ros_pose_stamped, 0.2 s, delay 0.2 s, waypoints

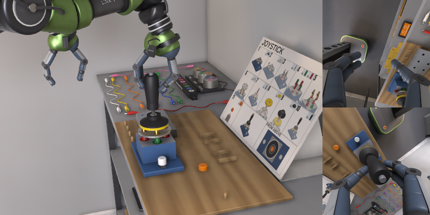R 603 130 227, -25 14 -96, -85 45 28, 32, tips 0 -25 145, 12 24 146, -12 24 146. L 384 370 201, -7 -1 -100, 98 17 -7, 68, tips 0 43 145, 12 -42 146, -12 -42 147. Base. Camera 388 -939 601, 20 91 -37, 97 -24 -6
right_pose: {position: {x: 0.6032, y: 0.1300, z: 0.2271}, orientation: {x: 0.511, y: -0.848, z: -0.124, w: 0.070}}
right_gripper: {position: 0.0324}
right_thumb: {thumb_x: 0.0000, thumb_y: -0.0254, thumb_z: 0.1452}
right_index: {index_x: 0.0115, index_y: 0.0243, index_z: 0.1463}
right_middle: {middle_x: -0.0115, middle_y: 0.0240, middle_z: 0.1463}
left_pose: {position: {x: 0.3842, y: 0.3701, z: 0.2010}, orientation: {x: -0.643, y: -0.765, z: 0.027, w: 0.021}}
left_gripper: {position: 0.0678}
left_thumb: {thumb_x: 0.0000, thumb_y: 0.0431, thumb_z: 0.1451}
left_index: {index_x: 0.0115, index_y: -0.0420, index_z: 0.1465}
left_middle: {middle_x: -0.0115, middle_y: -0.0416, middle_z: 0.1465}
base: {forward: 0.0000, left: 0.0000, turn_left: 0.000}

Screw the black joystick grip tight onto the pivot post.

right_pose: {position: {x: 0.6040, y: 0.1297, z: 0.2227}, orientation: {x: 0.510, y: -0.848, z: -0.126, w: 0.077}}
right_gripper: {position: 0.0182}
right_thumb: {thumb_x: 0.0000, thumb_y: -0.0125, thumb_z: 0.1411}
right_index: {index_x: 0.0115, index_y: 0.0143, index_z: 0.1438}
right_middle: {middle_x: -0.0115, middle_y: 0.0140, middle_z: 0.1437}
left_pose: {position: {x: 0.3837, y: 0.3702, z: 0.2013}, orientation: {x: -0.643, y: -0.765, z: 0.027, w: 0.021}}
left_gripper: {position: 0.0692}
left_thumb: {thumb_x: 0.0000, thumb_y: 0.0436, thumb_z: 0.1451}
left_index: {index_x: 0.0115, index_y: -0.0423, index_z: 0.1465}
left_middle: {middle_x: -0.0115, middle_y: -0.0424, middle_z: 0.1465}
base: {forward: 0.0002, left: 0.0000, turn_left: 0.000}
